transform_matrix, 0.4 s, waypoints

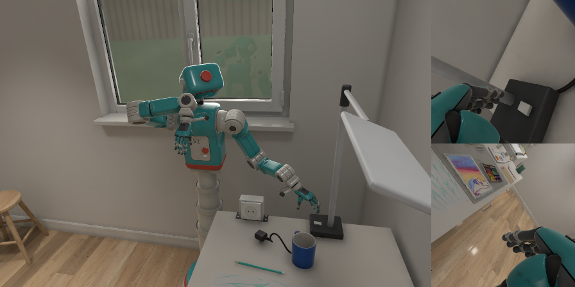R 299 29 376, 0 0 -100, 100 0 0, 63, tips 10 -8 81, 14 69 82, 3 70 83, -8 70 80, -19 69 68. L 196 462 83, 7 16 -98, -37 -91 -17, 63, tips 10 8 81, 14 -69 82, 2 -70 83, -8 -71 80, -19 -69 68. Camera 1226 393 827, -88 -24 -41, -24 97 -6
right matrix: -0.001 1.000 -0.003 0.299 1.000 0.001 -0.002 0.029 -0.002 -0.003 -1.000 0.376; gripper: 0.063; thumb: 0.010 -0.008 0.081; index: 0.014 0.069 0.082; middle: 0.003 0.070 0.083; ring: -0.008 0.070 0.080; little: -0.019 0.069 0.068
left matrix: 0.925 -0.374 0.067 0.196 -0.380 -0.911 0.160 0.462 0.001 -0.174 -0.985 0.083; gripper: 0.063; thumb: 0.010 0.008 0.081; index: 0.014 -0.069 0.082; middle: 0.002 -0.070 0.083; ring: -0.008 -0.071 0.080; little: -0.019 -0.069 0.068

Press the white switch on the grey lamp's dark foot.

right matrix: -0.001 1.000 -0.002 0.299 1.000 0.001 -0.001 0.029 -0.001 -0.002 -1.000 0.375
left matrix: 0.924 -0.377 0.067 0.197 -0.383 -0.910 0.159 0.457 0.001 -0.172 -0.985 0.053; ring: -0.008 -0.070 0.080
